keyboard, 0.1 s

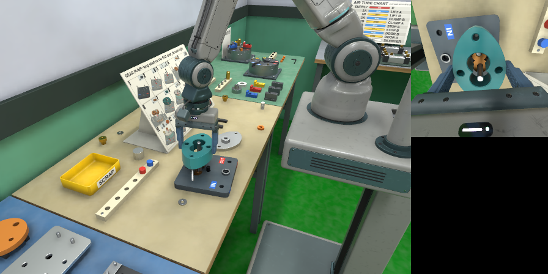R -25 449 679, 0 100 0, -97 0 26, 89. Base. Camera 550, 0 52 85, 100 0 0

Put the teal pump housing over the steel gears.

> f2 x10
